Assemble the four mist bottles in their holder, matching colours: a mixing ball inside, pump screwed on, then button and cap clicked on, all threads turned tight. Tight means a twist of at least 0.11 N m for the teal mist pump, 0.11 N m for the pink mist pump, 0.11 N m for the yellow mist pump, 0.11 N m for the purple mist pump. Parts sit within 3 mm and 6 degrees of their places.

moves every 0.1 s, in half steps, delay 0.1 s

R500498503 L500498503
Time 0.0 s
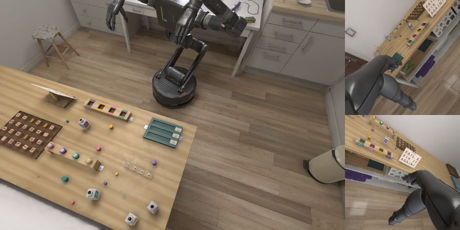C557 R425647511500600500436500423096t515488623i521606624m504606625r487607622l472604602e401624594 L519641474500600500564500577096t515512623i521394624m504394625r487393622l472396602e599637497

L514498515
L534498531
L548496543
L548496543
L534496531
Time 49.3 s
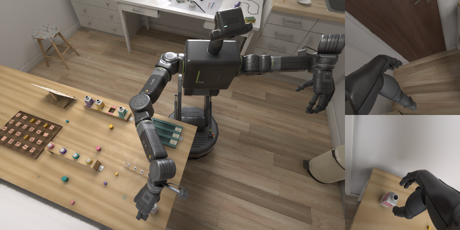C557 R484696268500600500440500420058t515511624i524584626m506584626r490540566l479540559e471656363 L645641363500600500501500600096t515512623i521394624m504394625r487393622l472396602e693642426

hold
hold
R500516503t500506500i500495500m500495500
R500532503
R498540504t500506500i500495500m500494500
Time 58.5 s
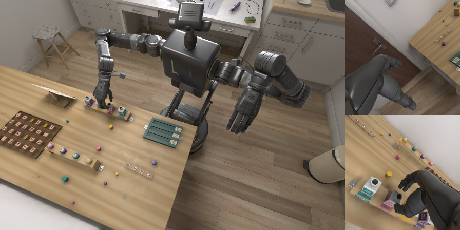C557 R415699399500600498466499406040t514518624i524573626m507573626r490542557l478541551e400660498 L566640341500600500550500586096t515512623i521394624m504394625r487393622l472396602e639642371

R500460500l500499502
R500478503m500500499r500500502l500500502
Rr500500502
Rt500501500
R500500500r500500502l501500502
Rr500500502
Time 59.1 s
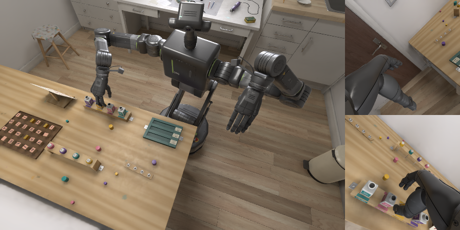C557 R415691399500600500466500406048t515515624i524578626m507578625r490541563l478540557e400659496 L566640341500600500550500586096t515512623i521394624m504394625r487393622l472396602e639642371

hold
Rr500500501l500500501
Rt500497501i499504501m499496498
Rt500489501i497513501m498480488
Rt500479500i495519500m499468468
Rt500477498i494519498m501473459
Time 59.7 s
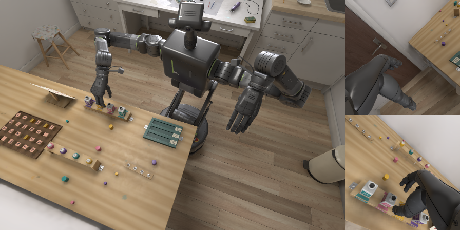C557 R415691399500600500466500406052t515509625i522587627m505564617r490541566l478540559e400659496 L566640341500600500550500586096t515512623i521394624m504394625r487393622l472396602e639642371

Rt500483498i494515497m501487468
Rt500491498m501499483
Rm500499492
Rm500500495
hold
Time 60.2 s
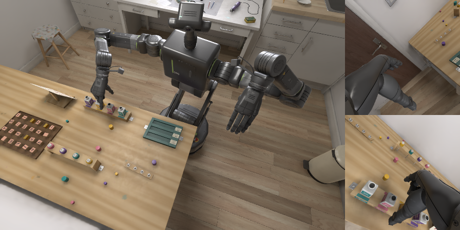C557 R415691399500600500466500406071t515488623i515604624m506544576r490541566l478540559e400659496 L566640341500600500550500586096t515512623i521394624m504394625r487393622l472396602e639642371

Rm500500499
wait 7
R510488485500498500500t500509501i500496501e495492483
R521482467500494500500t500515501i500490501
R539488439500490500500t500515499i500488500
R551504420500488500500t500512494i500491499
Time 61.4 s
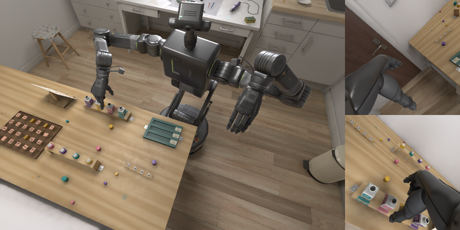C557 R417689396500600500468500405060t515496624i515598626m506544574r490541566l478540559e399658492 L566640341500600500550500586096t515512623i521394624m504394625r487393622l472396602e639642371

R563514406500486500500t500512486i500491490
R566520401500484500500t501511485i501488483e502506384
R568524399499484501500t501509488i501490484e509506386
R566524398499484501500t501511494i501491491e517508386
R566524401499484501500i501490498e526512389
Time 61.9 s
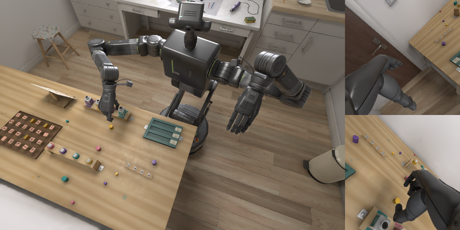C557 R430692376500600501478501402032t516515610i516580612m506544574r490541566l478540559e398659465 L566640340500600500550500586096t515512623i521394624m504394625r487393622l472396602e639642371

R566524401499484499500t500504500i500495500e534512392
R565526402499484499500i500496500e541512397
R565526402497484500500i500498500
R565526402499484501500
R565526402499484501500
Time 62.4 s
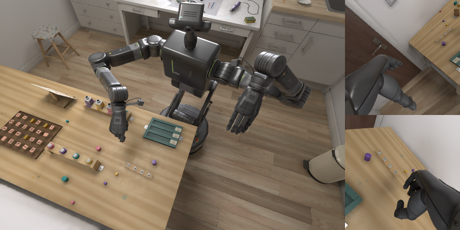C557 R448700348500600501493501400019t516523607i517570608m506544574r490541566l478540559e407662438 L566640340500600500550500586096t515512623i521394624m504394625r487393622l472396602e639642371

R565526402497484500500t501503499i501496499m500500499r500500499l501500499
R565526402497484500500t500501500i500499500m501500500r500499500l501500500e575510417
R563526403497486500500t500503499i500497499m500500499r500500499e582508418
R563526403497486500500t500501500i499502500m500500501r500500501e592508423
R557534412499486499500i500502500e595514431
